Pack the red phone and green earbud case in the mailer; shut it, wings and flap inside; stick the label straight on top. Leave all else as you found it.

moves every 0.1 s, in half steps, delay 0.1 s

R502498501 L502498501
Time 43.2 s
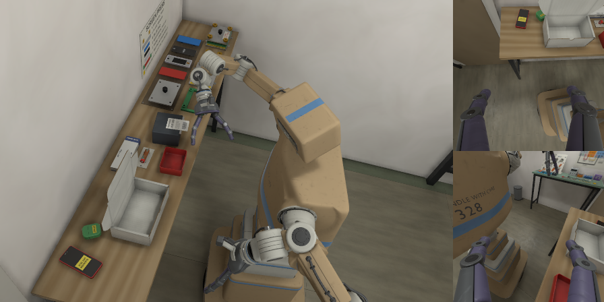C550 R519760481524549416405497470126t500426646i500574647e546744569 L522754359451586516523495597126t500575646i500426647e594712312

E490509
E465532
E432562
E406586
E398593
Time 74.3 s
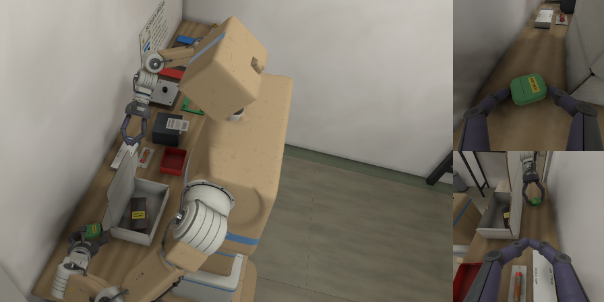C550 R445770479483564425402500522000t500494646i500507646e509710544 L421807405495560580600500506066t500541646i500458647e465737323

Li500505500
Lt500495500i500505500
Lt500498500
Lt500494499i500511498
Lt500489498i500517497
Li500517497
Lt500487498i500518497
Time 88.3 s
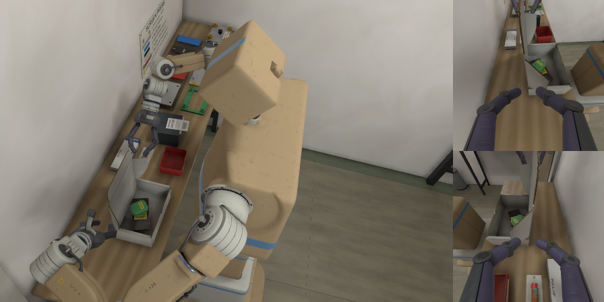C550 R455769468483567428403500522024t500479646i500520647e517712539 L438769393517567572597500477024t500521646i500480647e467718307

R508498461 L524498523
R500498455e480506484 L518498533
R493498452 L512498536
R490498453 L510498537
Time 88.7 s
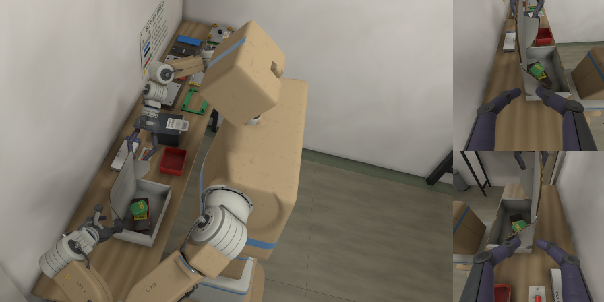C550 R456769460484567427402500521024t500479646i500520647e515714537 L441769398516567572598500478024t500520646i500480647e467720308

R491496451 L510498537
R495498452500502502500 L512498536
R507502457502502510500t500500501 L521502528502498508500
R519508467503500516500 L533508519503498516500
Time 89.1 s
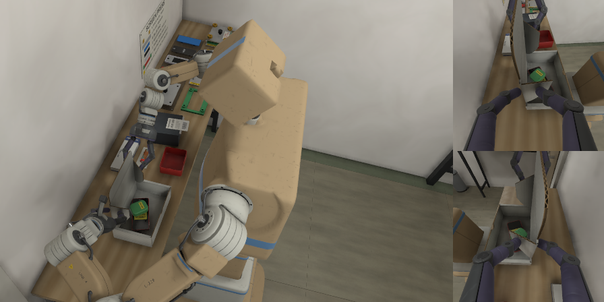C550 R454769451483567427402499522024t500479646i500520647e510716533 L443769405516567572598501478023t500520646i500480647e466722312

R531514475505500521500 L541514507505500523500
R537518483506500525500 L539518499506500525500
R537522490506500527500 L536522494506500525500i500502500
R533524493506500527500i500498500 L536522494506500525500
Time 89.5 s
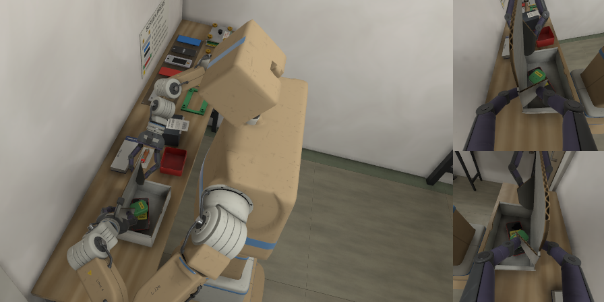C550 R459772446473566430404483521026t500479647i500522647e516721534 L450773407505566575596517479026t500521646i500478647e473726308

R533524491504500528500t500501499 L533522493506500527500
R531522493504500526500i500496499 L531522493508500527500i500504499
R531524493506500525500i500495499 L531524493506500527500
R529526493506500527500 L529526493506500525500i500505499
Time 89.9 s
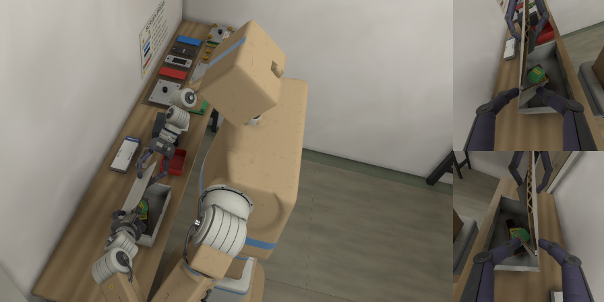C550 R465777445461562432409465520028t500479646i500523647e526726535 L456777406493562578591536480027t500521646i500478647e483730302

R527528494506500527500t500502500i500494499 L527528494506500525500
R525528494506502525500t500504499i500493498 L524528490506500525500t500502500i500503499
R516518498503502516500t500508497i500487496 L511518469
R508508500t500510496i500484494 L498504447t500506500i500498499
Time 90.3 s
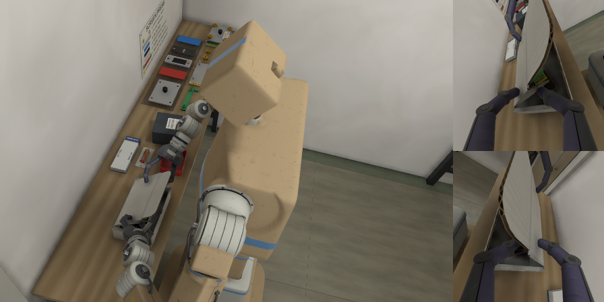C550 R470782444450557435417448519026t500480646i500522647e537731534 L461783404482557580583552481028t500523646i500478647e495733297

Rt500507497i500486495 L488486447500498492500t500519499i500485499
Rt500504499i500490497 L490472465500496480500t500522499i500481500
Rt500500501i500494499 L493458485500496471500t500512499i500485500
Rt500499501i500496500 L495450497498496466500t500502500
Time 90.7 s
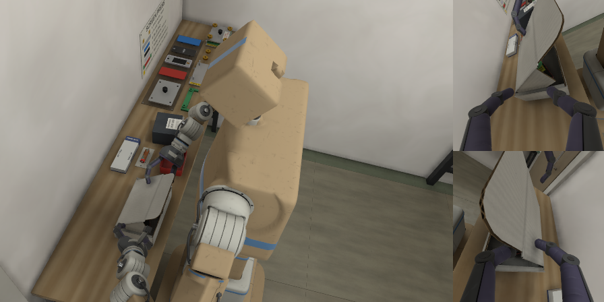C550 R469783444449557435417447519016t500485644i500517645e539731534 L458779395486559580588545483061t500542646i500464647e495727291

Rt500499501i500498500 L495446503498496462500
R502500500t500499501i500498500 L495448503498496462500t500498500
Rt500498500i500499499 L497450507498496464500t500499500
Ri500499500 L501456514499498467500
